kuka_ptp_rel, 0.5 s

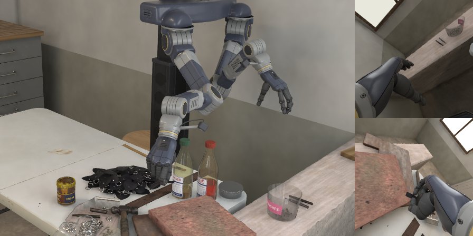R joints 26 60 55 57 -43 -62 -4, 467 -685 127, 0 0 -100, 41 -91 0, 2, tips 17 34 107, 19 57 108, 6 45 64, -10 42 58, -21 41 52. L joints -70 47 33 96 -46 -98 16, 457 -73 230, 0 0 -100, -100 0 0, 96, tips 15 12 123, 21 -106 124, 4 -106 125, -13 -107 122, -28 -104 102. Torso joints 557. Camera 1395 -1744 859, -60 72 -35, 75 66 5

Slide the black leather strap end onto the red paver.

R: PTP_REL {A1 1.42, A2 4.96, A3 -1.45, A4 -16.22, A5 4.95, A6 5.83, A7 -10.18}
R: GRIP(0.0)
